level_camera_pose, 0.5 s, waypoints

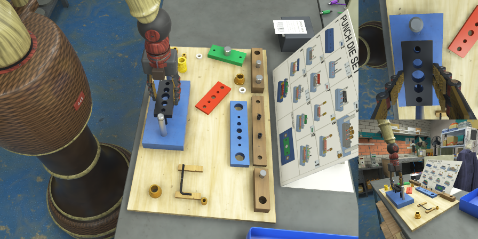R -86 787 603, 0 100 0, 100 0 -10, 55. Base. Camera 1774, -5 84 54, 100 5 0
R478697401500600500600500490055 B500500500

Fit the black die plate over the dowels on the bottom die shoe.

R479700401500600500600500490044
